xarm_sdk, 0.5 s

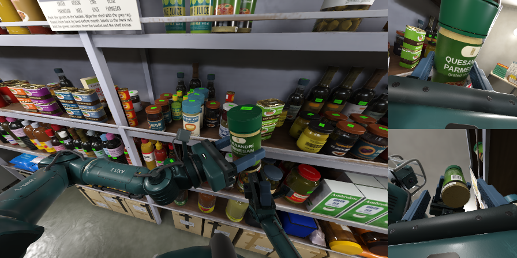R 358 -113 1163, 3 29 96, 100 3 -4, 93. L 362 -68 1233, 51 -83 20, -86 -49 15, 66. Base. Head 10 35. Camera 116 15 1439, 81 14 -57, 17 -98 0
right.set_servo_cartesian([358.4, -113.0, 1162.7, -2.4, -16.5, -87.7])
right.set_gripper_position(719)
left.set_servo_cartesian([362.4, -67.9, 1232.8, 36.2, -75.3, 84.5])
left.set_gripper_position(507)
base.move(0.0, 0.0, 0.0)
head.move(10.0, 35.0)

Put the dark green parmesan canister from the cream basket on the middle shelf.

right.set_servo_cartesian([358.4, -113.3, 1162.9, -2.5, -16.6, -87.7])
left.set_servo_cartesian([361.0, -85.2, 1263.3, 34.2, -72.6, 84.4])
left.set_gripper_position(429)
base.move(-0.1, 0.0, 0.0)
